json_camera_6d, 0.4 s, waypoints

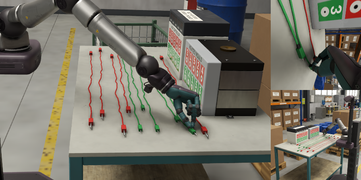R 182 111 1285, 19 92 -34, 94 -8 32, 0, tips 14 39 124, 17 50 125, 7 44 66, -10 41 59, -22 40 54. Base. Camera 574, 5 -93 -36
{"arm": {"position": [0.182, 0.111, 1.285], "rotation": [-0.272, 0.382, 0.883, 0.943, -0.078, 0.324], "gripper": 0.000, "thumb": [0.014, 0.039, 0.124], "index": [0.017, 0.050, 0.125], "middle": [0.007, 0.044, 0.066], "ring": [-0.010, 0.041, 0.059], "little": [-0.022, 0.040, 0.054]}, "base": [0.000, 0.000, 0.000]}

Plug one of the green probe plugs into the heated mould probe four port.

{"arm": {"position": [0.182, 0.112, 1.285], "rotation": [-0.273, 0.381, 0.883, 0.943, -0.078, 0.325], "gripper": 0.001, "thumb": [0.015, 0.029, 0.125], "index": [0.016, 0.064, 0.126], "middle": [0.007, 0.044, 0.072], "ring": [-0.010, 0.039, 0.062], "little": [-0.021, 0.039, 0.056]}, "base": [0.000, 0.000, 0.000]}
